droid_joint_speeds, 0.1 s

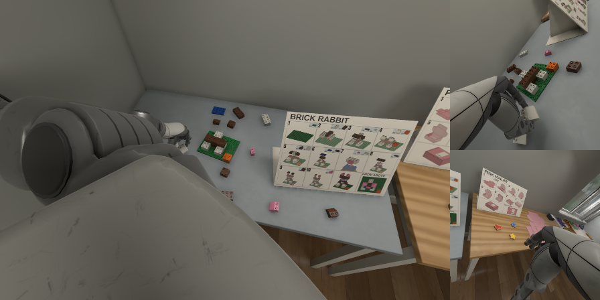R joints 23 46 -4 125 40 -100 34, 588 -381 355, 0 0 -100, 100 -2 0, 104, tips 9 -10 133, 25 112 135, 7 113 135, -11 113 131. L joints -53 63 -4 114 9 -17 52, 236 573 69, -1 0 -100, -99 -11 1, 14, tips 15 -29 134, 17 -71 135, 7 -49 68, -11 -47 60. Torso joints 829. Base. Head 55 55. Camera 93 60 767, 33 47 -82, 82 -57 0

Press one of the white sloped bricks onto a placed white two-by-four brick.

[0.00, 0.00, 0.00, 0.00, 0.00, 0.00, 0.00, 0.00, 0.000, 0.000, 0.000, 0.000, 0.000, 0.000, 0.000, 0.000, 0.000, 0.000, 0.000, 0.000, 0.18, 0.51, -0.35, -0.19, 0.14, 0.51, -0.21, 1.00, 0.000, 0.000, 0.000, 0.000, 0.000, 0.000, 0.000, 0.000, 0.000, 0.000, 0.000, 0.000, 0.000, 0.000, 0.000, 0.00, 0.00, 0.00]
